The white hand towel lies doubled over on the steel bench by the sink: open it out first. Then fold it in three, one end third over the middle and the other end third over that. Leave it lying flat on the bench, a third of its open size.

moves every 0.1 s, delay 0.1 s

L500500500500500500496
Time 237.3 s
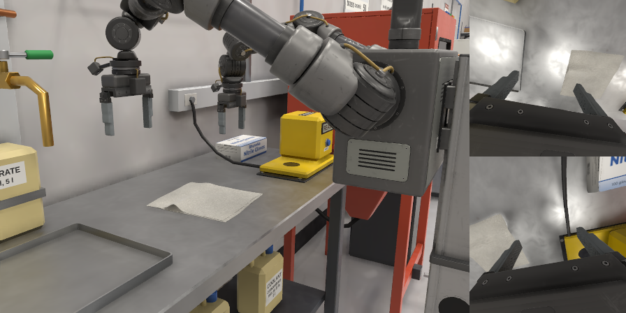C513 R497557602500600500552500585110e558475602 L439538492500600500552500585110e475460441

R499504488500498501500 L509504498501508501500
R496510469501494502500 L523511494503520503495
R494514452502491503500 L535516490505529505500
R493515445502490503500 L539517488506533505496
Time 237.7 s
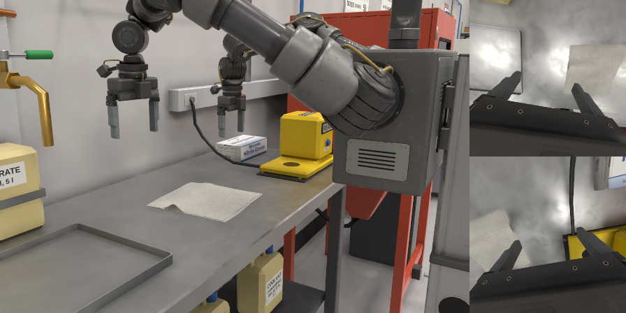C513 R496560595498600500548500587110e558475602 L444540491498600502565500576102e474460437

R493516445502491503500e486505488 L539517489507533504500e499504461
R493517448501491504500e484505485 L538518491507534503496
R493518448501490504500e483505483 L539518492507534502500
R493517448501490504500 L539518491507533502496
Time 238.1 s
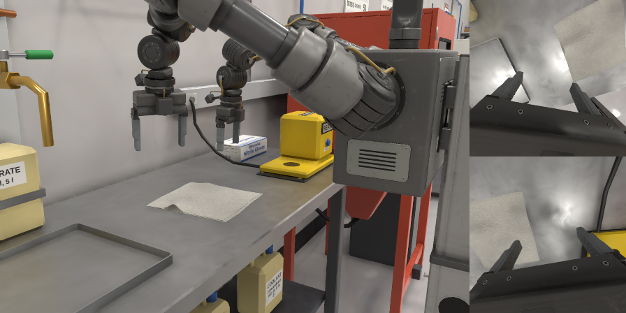C513 R494566574494600503537500593110e553477597 L459547487495599513592500540094e474462421

R494517447501491503500 L539518490507533501500
R493516446501491504497 L539519489507533500496
R493517447500490504500 L538518490507533499500
R493517448500490504500e480509471 L538518491508533498496
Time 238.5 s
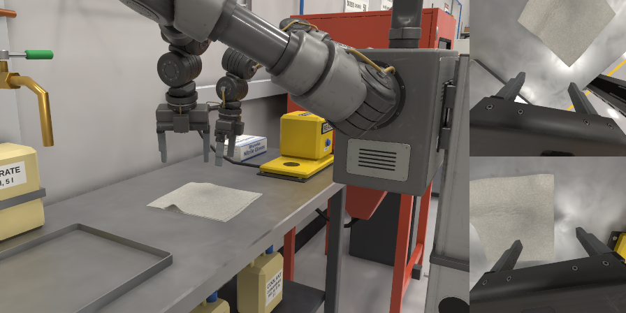C513 R492573554488599503525500597107e545481589 L474554484501597523600500496086e473467410

R493517448500490503500 L539518491508534497500
R493516447501490503500 L539518490507534497500e497518484
R495512458501493503500 L530514492505526498500e497512491
R498506479 L515507496503513499500e499506496
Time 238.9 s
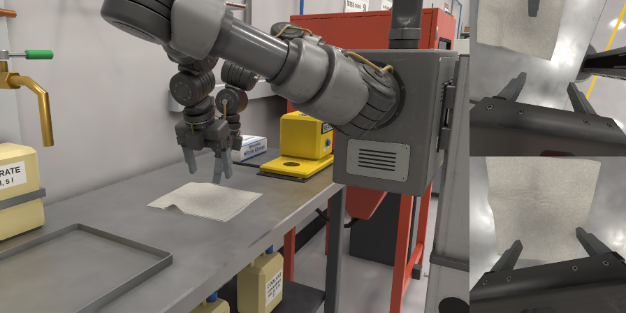C513 R489579533484599502512500599107e537485576 L489561480515595529588500453082e471475402

R500502496499499501500
hold
hold
L500500499
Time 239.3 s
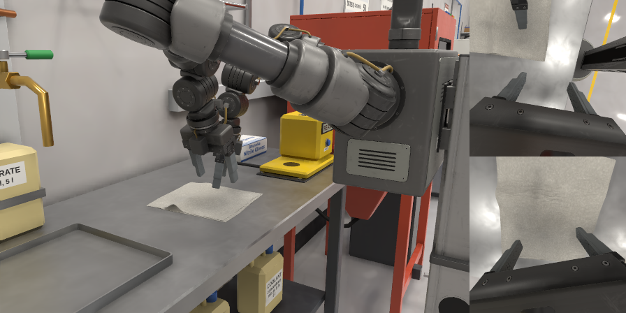C513 R489580531483598501510500599107e536486573 L491562480518594529585500448082e471477401

hold
R500499499
hold
R500499500
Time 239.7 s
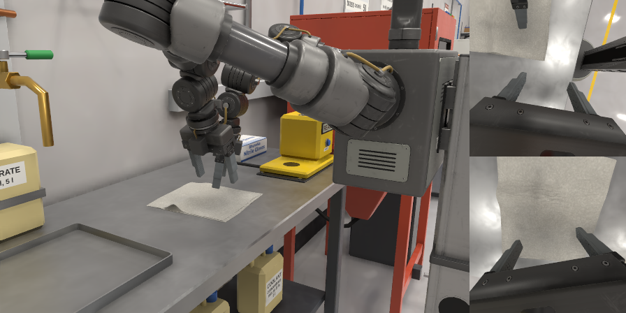C513 R489580530483598501510500599107e536486573 L491562479518594530585500448082e471477400

hold
hold
hold
R500514500
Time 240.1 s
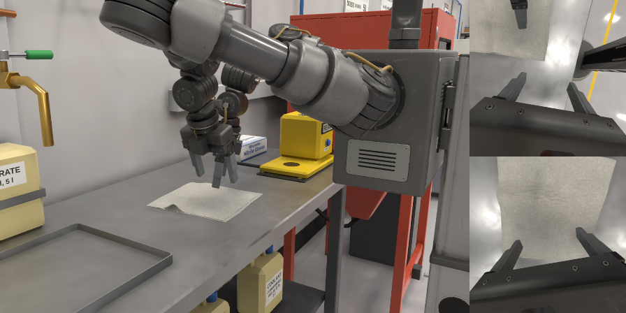C513 R489580530483598501510500599107e536486573 L491562480518594529585500448082e471477400

R500527501
R501533501
R500528501 L500500501
R500522500
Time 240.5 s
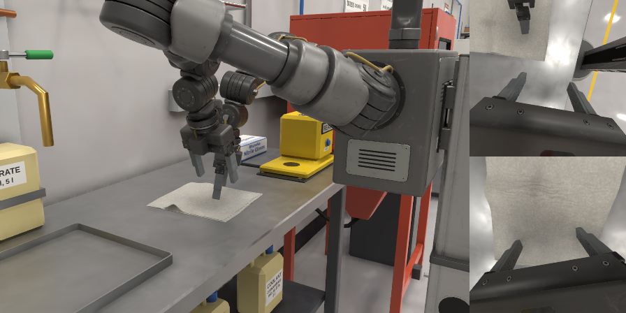C513 R489589531483599501510500599107e534492573 L491562480518594529585500448082e471477400

R500515500e497509497
R501508500
hold
hold
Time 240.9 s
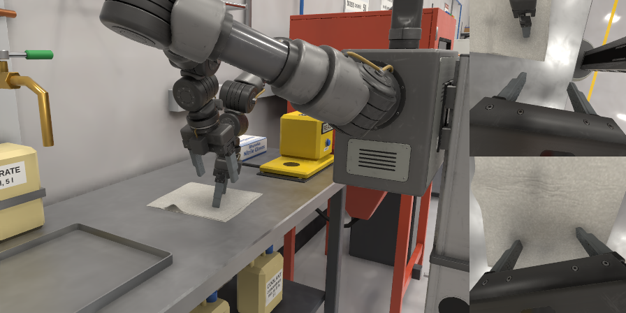C513 R489594531482598502510500599107e533496572 L491562480518594529585500448082e471477401

R500503501
hold
R502503503
R505502508
R509502514500497500500
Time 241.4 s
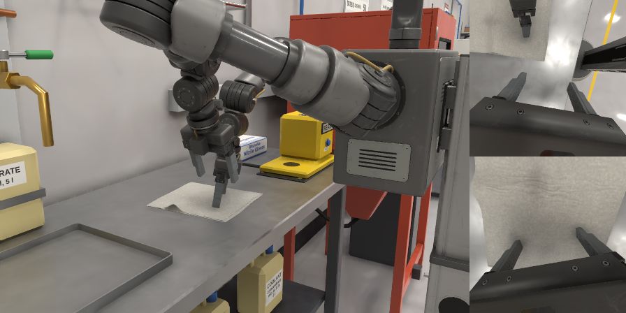C513 R489594531482598501510500599107e533496573 L491562480518594529585500448082e471477401

R511502518500492500500
R513502521500486500500
R514502522500482500500
R515502523500480500500e514492524
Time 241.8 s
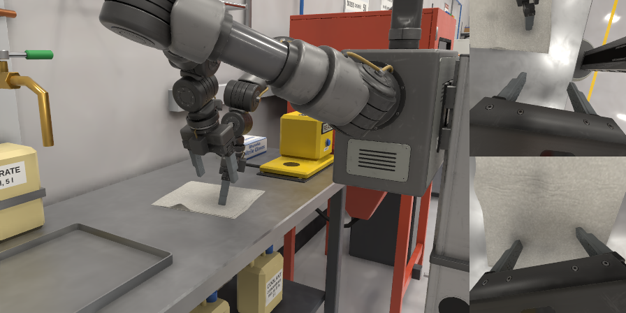C513 R492594536482598500501500600107e536495579 L491562480518594529585500448082e471477401

R515502523500478499500e515493524
R514502522500476499500
R512502520500474500500
R510502516500473500500
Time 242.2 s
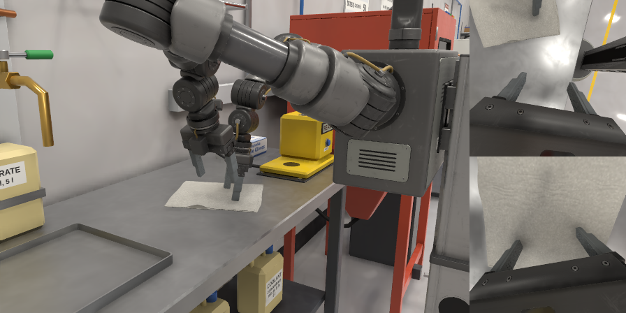C513 R497594544483598495473500596107e541493589 L491562480518594530585500448082e471477401

R507502511500472500500
R505502505501472499500e504495504
R503502502501472500500e501496500
R505502498500472500500
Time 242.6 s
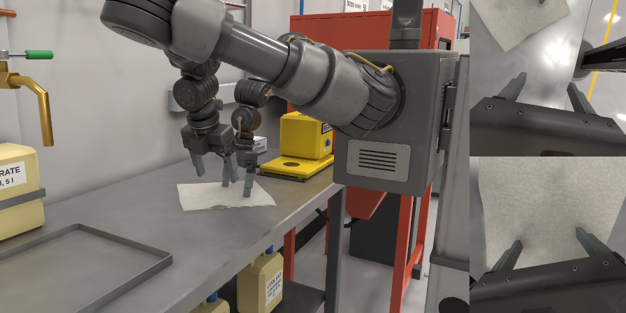C513 R500594549486598489441500581107e545492594 L491562480518594529585500448082e471477401

R509502496500473500500
R513502494500474500500
R516502491501474500500e499494496
R516502490500476500500e499493495
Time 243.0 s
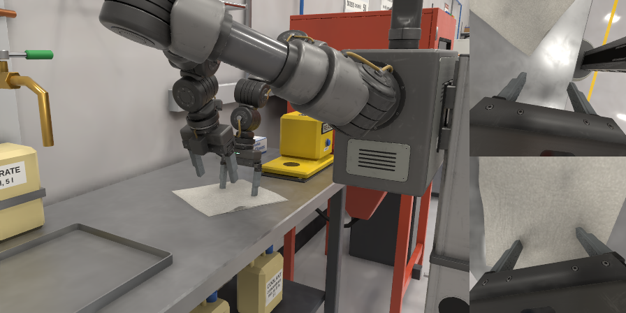C513 R503594548490598485417500555107e546490594 L491562480518594529585500448082e471477401

R517502489500478500500e498494494
R517502490500482500500e499496497
R517502490500485500500e499498498
R515502492500490500500
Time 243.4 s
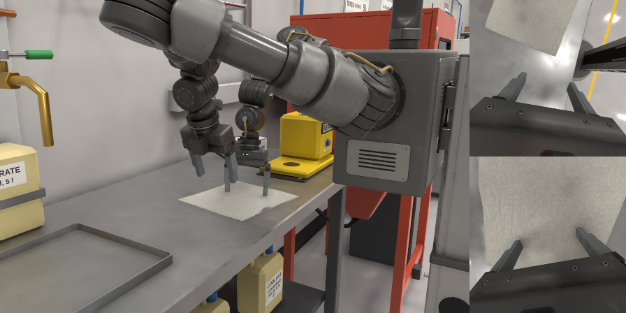C513 R509594544495598483404500529107e545487593 L491562480518594529585500448082e471477401

R514502492
R510501494500498500500
hold
hold
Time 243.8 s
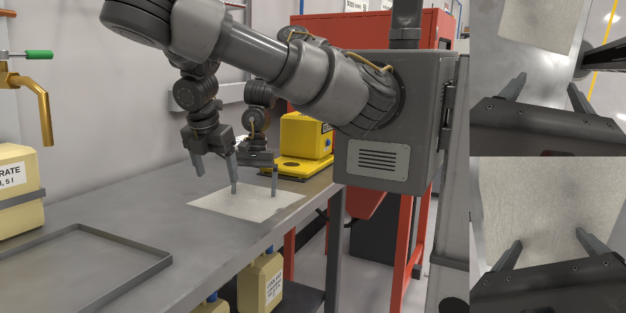C513 R514594541497598483402500521107e545487592 L491562480518594529585500448082e471477401

hold
R502488499 L502501501
R503476497500502500492 L505503504500501500500
R508474490498505501494 L517510513
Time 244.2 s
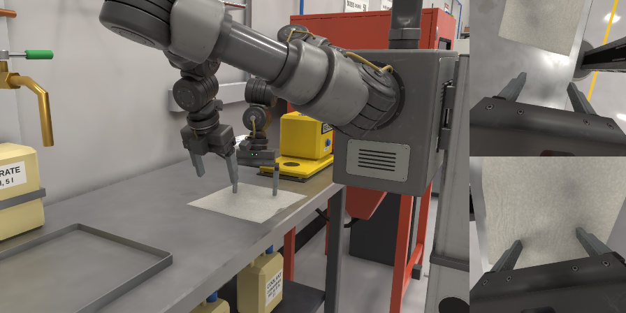C513 R514592540497598483402500520107e546486592 L491563480518594529585500448082e471477401

R513484483496509502488 L530518523500501500500
R517493479495512502500 L538523529500502500500
R517495478494513502489e502499502 L540524532e489504565
R517496478494513502500 L539524531500502500500e493505569
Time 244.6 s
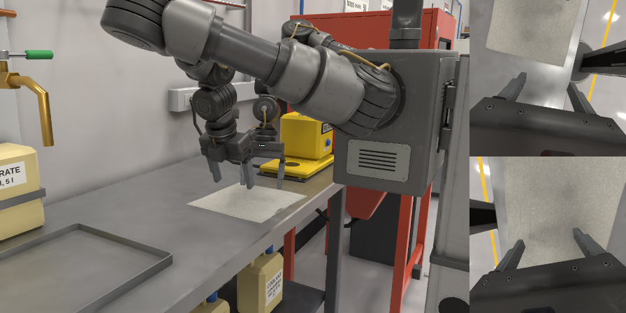C513 R519586534492597479405499533091e548482594 L502569489518594529584500446082e467478414

R516495478495512503496 L538524530
R516497479495511502500 L535523531
R515499480495510502496 L531521533500501500500
R513500482495510501500 L526520534
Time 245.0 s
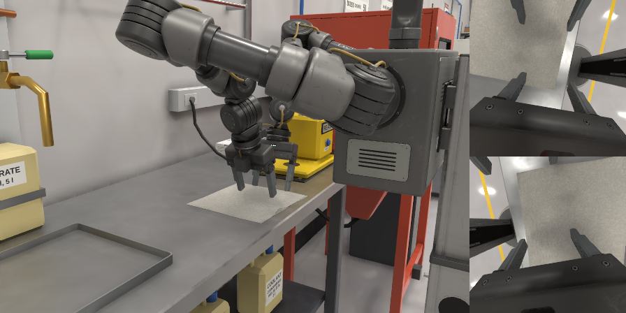C513 R526584526485595474412499547082e548482594 L516579501519594528583500445082e464481441

R512500484496509502500 L523518532
R508500490 L515511520e507508531
L507504508e504502513
Le500499500
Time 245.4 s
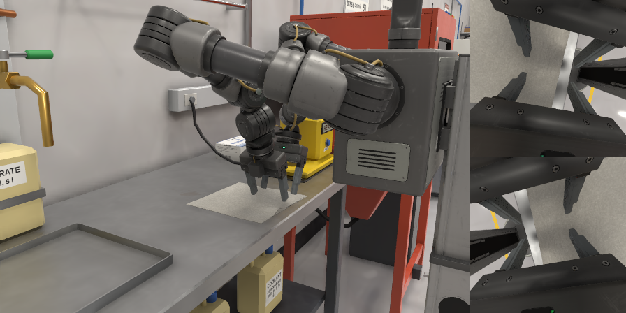C513 R530584521481594471417500556082e546483592 L523584512519594528583500444082e467486461

hold
L499500500
hold
hold
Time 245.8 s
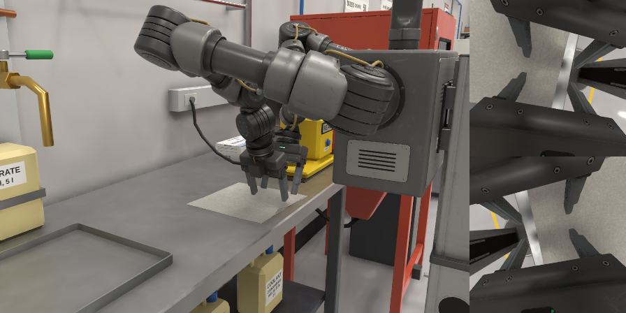C513 R530584521481594471417500555082e546483592 L523584511519594528583500444082e467486461

R500501501
R500501501
hold
hold
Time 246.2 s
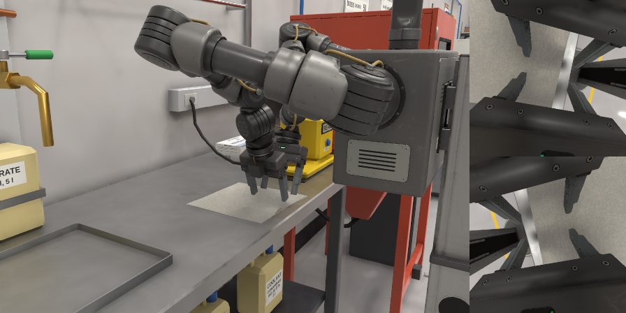C513 R530584521481594471417500555082e546484592 L523584511519594528583500444082e467486461

hold
R500504499 L500512499500500499500
R500509499500501500500 L499523498499500498500
R499514499 L499527498
R499515500 L498521500
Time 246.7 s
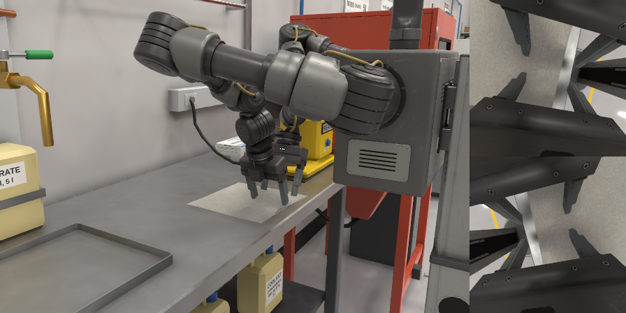C513 R530586521481594471417500556082e546485592 L523588511520594528583499444082e466491461

R500511500 L500512500
L500504501500500500486
R500501500 L498503502
L495502504499500499472e500499500
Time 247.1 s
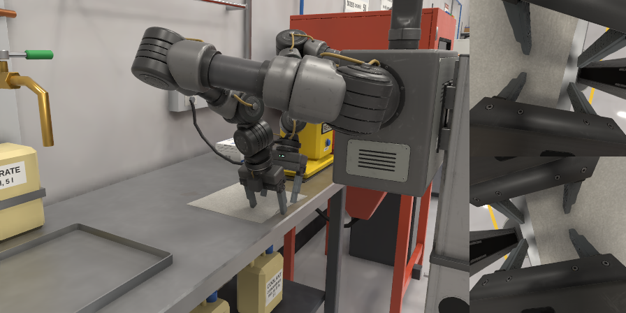C513 R530590521481594471417500556082e544490592 L523593511520594528583499444082e465496462

R499501500 L493502504e500499499
R500501500 L493502504499500498490e499500496
R501502500 L493502504498500498490
L492502505498500497490
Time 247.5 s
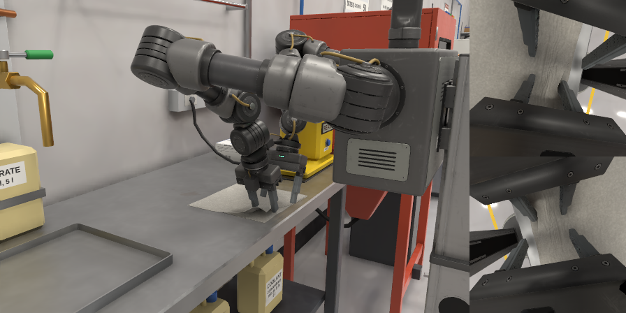C513 R529591521481594472417500556082e544490592 L521593513521594528583498444048e465495461

R499501500 L492501505498500497490
L492501505498500497490
R499502500 L492501505498500498490
L492500505498500499490
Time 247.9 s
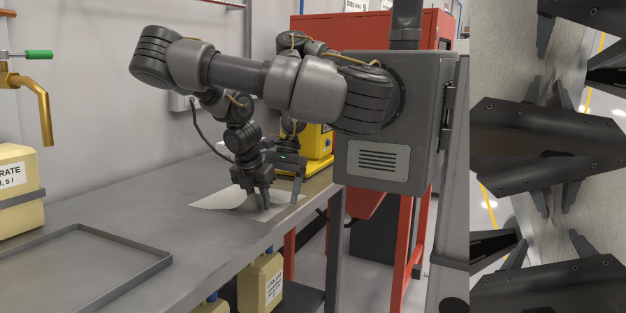C513 R529591521481594472417500556082e544490592 L518593515524594526583494444027e464496459

L493500505501500503490
L494500505504500506491
L496500503504500506493
hold
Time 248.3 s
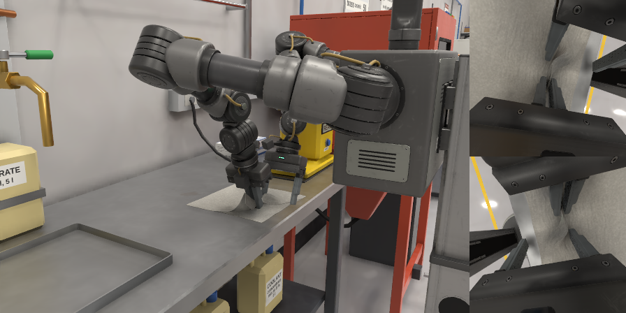C513 R529591521481594472417500556082e544491592 L515593517522594527583497444007e464495459

hold
hold
R500503500
R500505500500500500490
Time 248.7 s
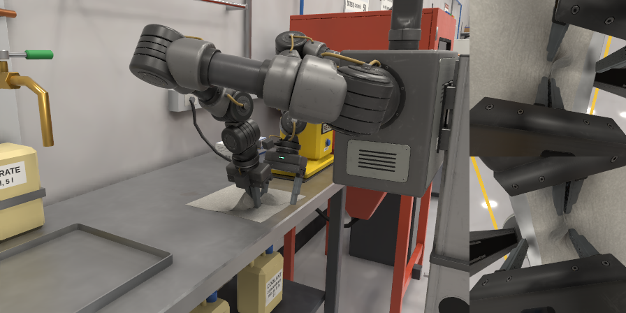C513 R529591521481594472417500556082e544491592 L514593517519594528583500444003e465495460

R498506501e498502498
R496504503501500501476e499500500
R495502504e500500501
R494501505501500500484e502502504
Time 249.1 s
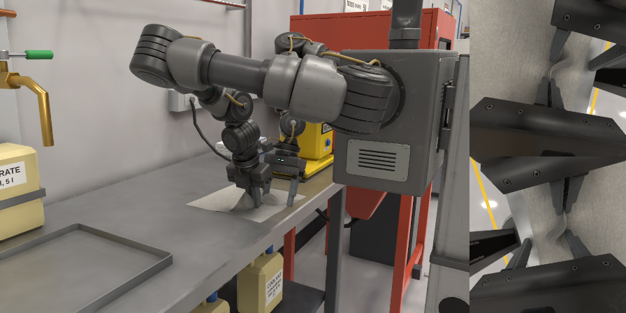C513 R529593521480594472417499556060e543492592 L515593517519594528583500444004e464495460

R493501505500500500500e503500505
R493501505500500500485
R493500505
R493500505500500500490
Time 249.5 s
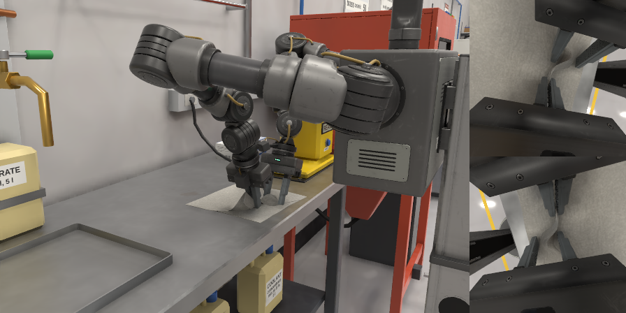C513 R526593523480594472417499556031e544492593 L515593517519594528583500444004e464495460

R492500505500500500490
R493500505499500499490
R494500504499500499490
R495501503499500499497
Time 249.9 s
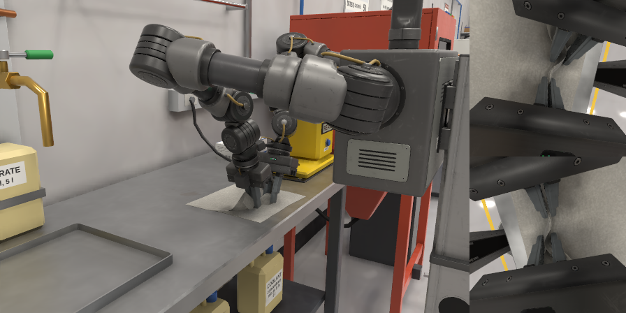C513 R523593525480594472417499556013e545492595 L514593517519594528583500444003e465495460

R497501502
hold
hold
hold
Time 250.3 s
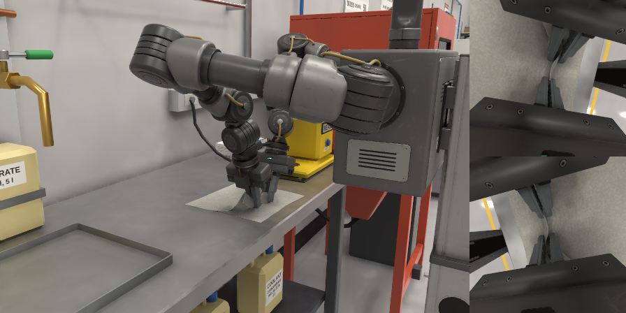C513 R522593526481594471417500556010e546492596 L514593517519594528583500444003e464495460

R501500503
R504499506
R507499510
R509500512
R509500513
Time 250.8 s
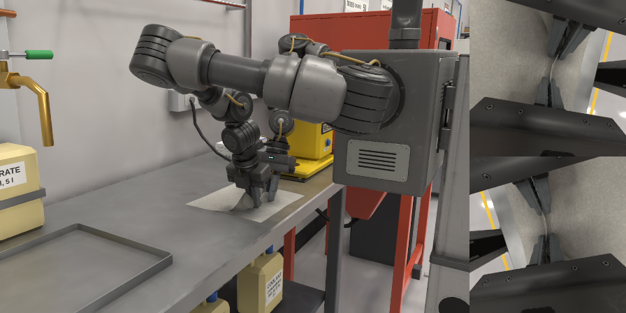C513 R523593528481594471417500556009e548492598 L514593517519594528583500444003e465495460

R509500513
R508500511
R506500509 L499500499500500500500
hold
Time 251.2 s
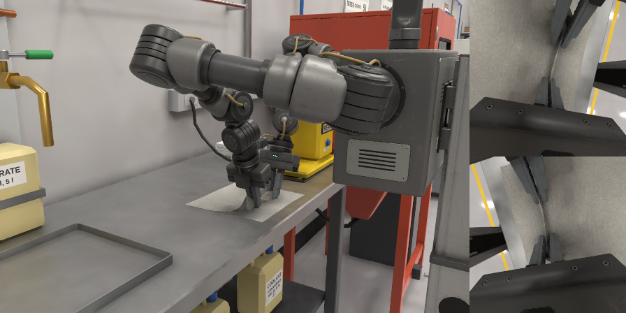C513 R526593533481594471417500556010e551493603 L515593517519594528583500444003e465495460

hold
hold
hold
hold
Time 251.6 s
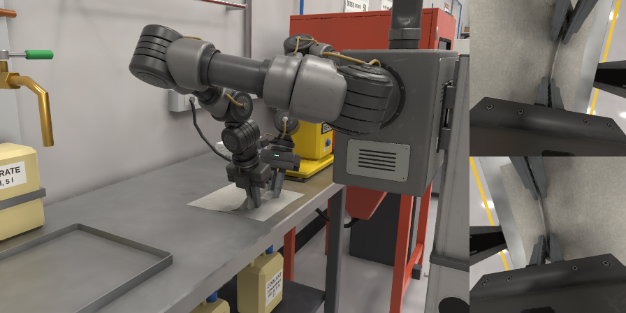C513 R527593534481594471417500556010e552493604 L515593517519594529583500444003e464495459

R500501501501500500495
R498501502501500500495
R498500502500500500495
R499498502 L499498499
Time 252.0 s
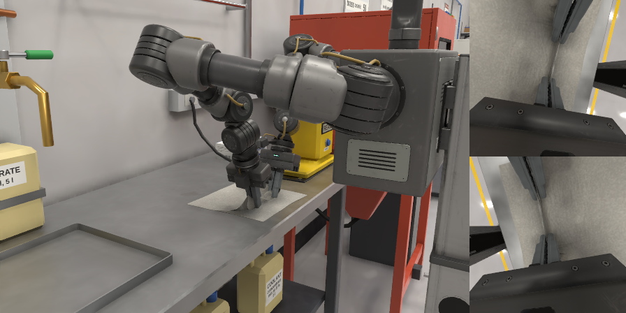C513 R526593534480594472417500556003e552493604 L515593517519594529583500444003e464495459

R498489502e503486498 L498488501
R496477503e506475497 L496477503
R493469504 L493468504
R491467506 L491466505
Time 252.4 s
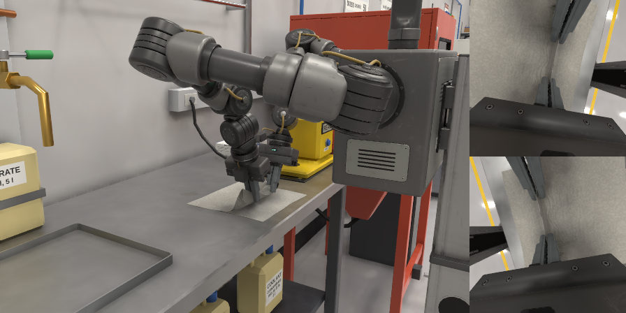C513 R525588535480594471417500556003e554488604 L514588518519594528583500444003e465492459

R487467509 L487466509
R484467512 L484467512e506474490
R483468513 L482468513e507475491
R483470512 L484470511e506478492
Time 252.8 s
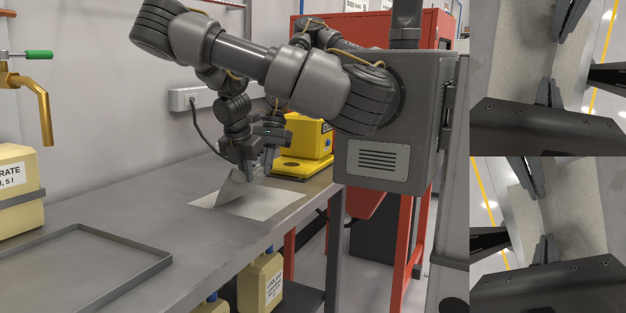C513 R520575538480594471417500556003e559478605 L508575521519594528583500444003e467482455

R489479507 L489479507e504486494
hold
hold
hold
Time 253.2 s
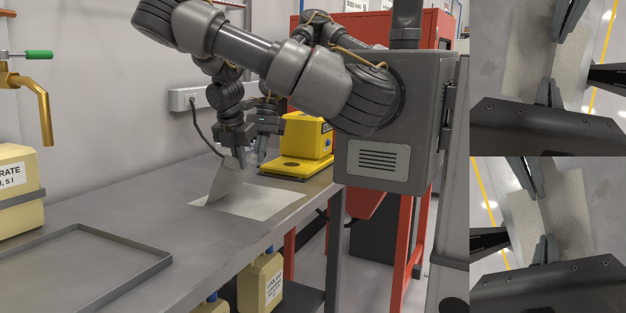C513 R516568541480594471417500556003e563473605 L505568524519594528583500444003e469476452

hold
hold
hold
hold
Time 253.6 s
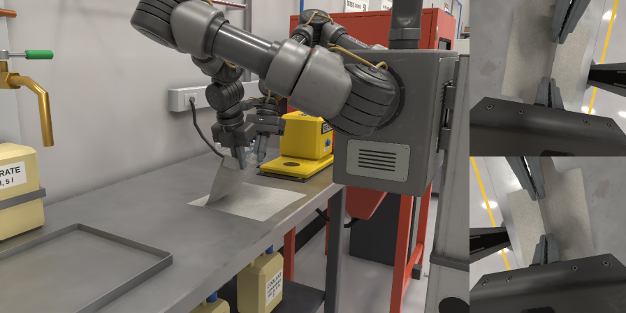C513 R516568541480594471417500556003e562473605 L505568524519594528583500444003e469476452

L500500500
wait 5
R485487510 L485487510
R469475520 L469475520
R457468528e504485494 L457468527
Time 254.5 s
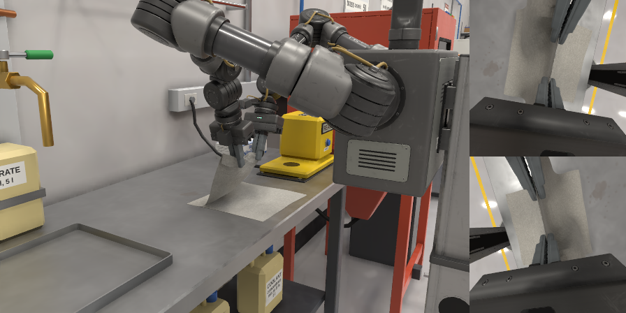C513 R513565543480594471417500556003e563473605 L501566526519594528583500444003e469475452

R455473529 L455473528
R453480530 L453480529e507494514
R451488531 L451488531e508498521
R450498532 L450497532e507506528
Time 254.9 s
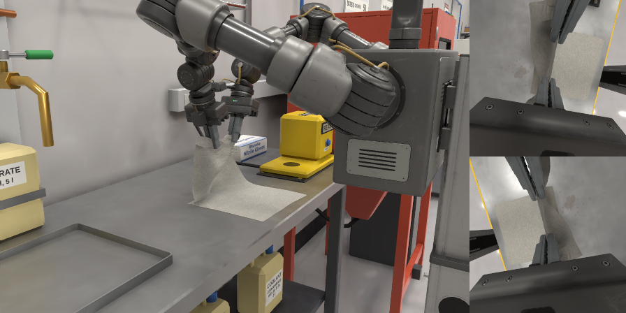C513 R495556553481594471417500556003e563469602 L484556536520594528583499444003e471472455

R450505532501500500500 L449505532e507512533
R452514531 L451514530
R453521530 L453521529
R456529528 L456528528
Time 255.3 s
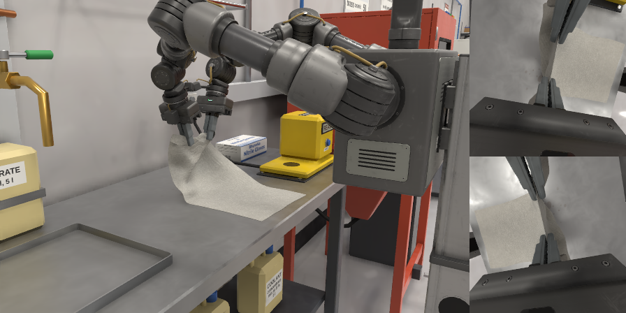C513 R476558565481594471417501556003e553474595 L465558548520594528583499444003e474475467

R460534526 L459534526
R465539524501501502500 L464539524501499502500
R469541521502501503500 L469541520502499503500
R474542518503500504500 L475542517503500504500
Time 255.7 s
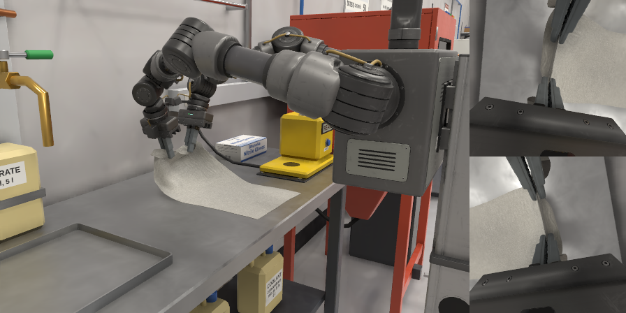C513 R461571575480594471417500556003e541488586 L449571558519594529583500444003e477490483

R479540514504500504500e482546483 L479540514503500505500
R487528509e489532488 L486528509
R495513504502501502500e497515495
Re501502500
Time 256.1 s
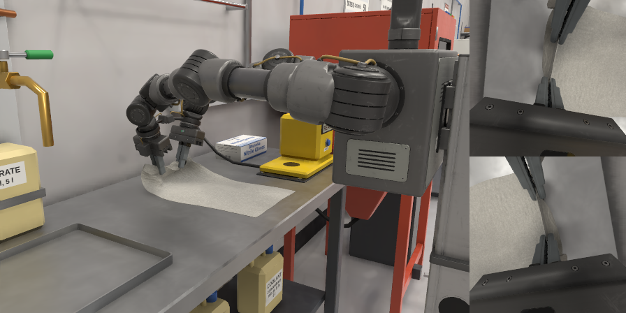C513 R453584579477594474417495556003e535505580 L442584563515594531582506444003e481507492

hold
hold
hold
R499501500 L499501500
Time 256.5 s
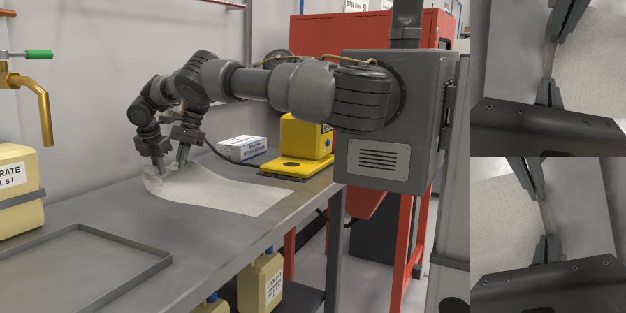C513 R454584579476594475417493556003e535505580 L442584562515594532583506444003e481507493

R499501500 L499501500
L499501499
hold
hold
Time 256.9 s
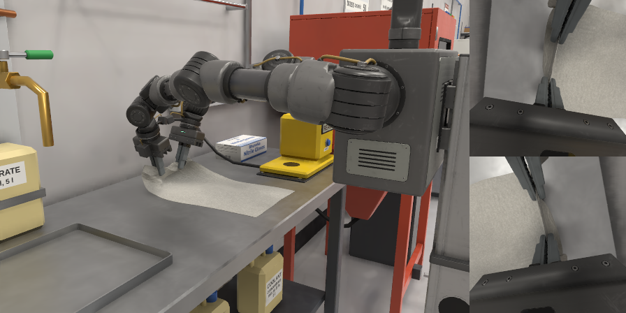C513 R453584579476594475417493556003e534506579 L442584562515594531583506444003e481508493

hold
R498506502501500501500 L498506502501500502500
R496511504502500502500 L496511503502500503500
R494516505502500503500 L494516504502500503500
R493515505502500503512 L493516504502500503500
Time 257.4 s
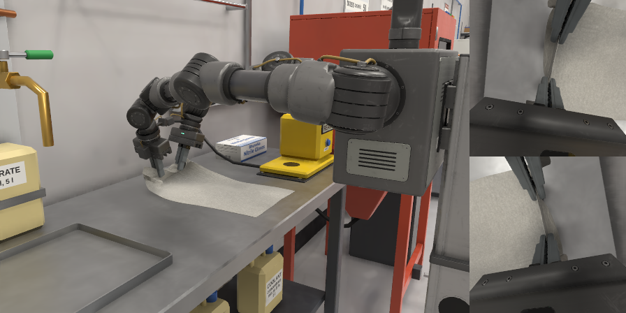C513 R453586580474594476417492556003e534508579 L441586563513594533582508444003e481509493

R495513504502500503500 L494513504502500503500
R496509503 L496509502
L498505501501500501500
hold
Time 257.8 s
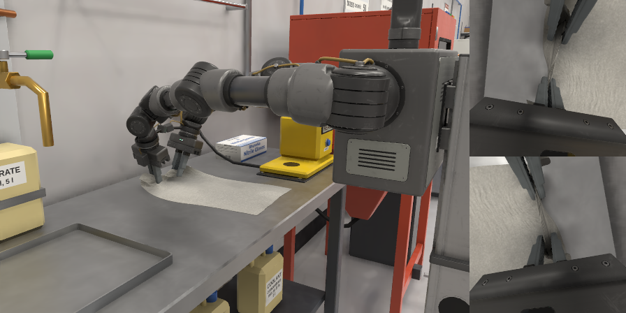C513 R450591582471593478418488556015e534512579 L439591564510593535582512444003e482514493

hold
hold
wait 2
L501500500
R501499500 L501499500
